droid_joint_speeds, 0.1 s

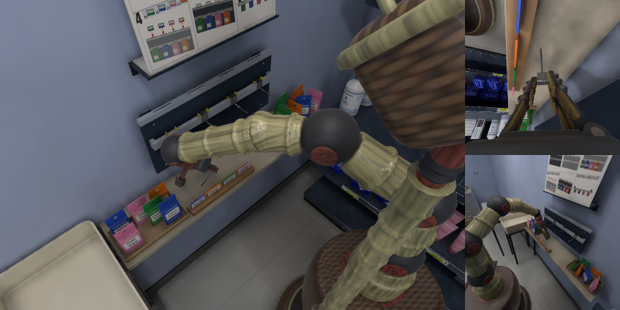R joints -51 7 45 70 -34 65 114, 510 378 70, 36 -35 -86, 71 70 1, 25. Torso joints 23. Base. Camera -162 466 935, 62 -16 -77, -29 -96 -3

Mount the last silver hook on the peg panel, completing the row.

[-0.13, -0.39, -0.05, 0.26, -0.10, -0.13, -0.55, 0.87, 0.000, 0.000, 0.000, 0.00]
